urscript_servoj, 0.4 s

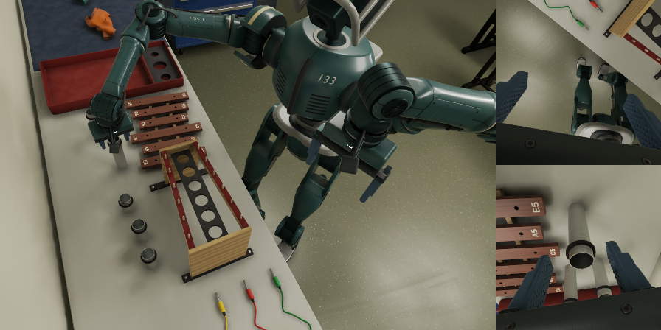R joints 102 47 -117 80 -90 87 -41, 513 -381 188, -10 -29 -95, 95 -31 0, 62. L joints 152 42 -122 89 -47 105 -140, 401 249 523, 0 0 -100, 0 -100 0, 110. Torso joints 436. Base. Camera 820 316 1029, -50 -32 -80, -65 76 10
servoj([1.7737, 0.8258, -2.0404, 1.3921, -1.5766, 1.5151, -0.7160]) # right
rq_move(112) # right
servoj([2.6523, 0.7280, -2.1286, 1.5562, -0.8242, 1.8329, -2.4399]) # left
rq_move(0) # left
set_torso([0.436])
set_base([0.000, 0.000, 0.0000])

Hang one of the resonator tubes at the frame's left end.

servoj([1.7932, 1.0747, -1.9384, 1.4303, -1.4429, 1.4233, -1.1856]) # right
servoj([2.6516, 0.7280, -2.1291, 1.5552, -0.8253, 1.8328, -2.4413]) # left
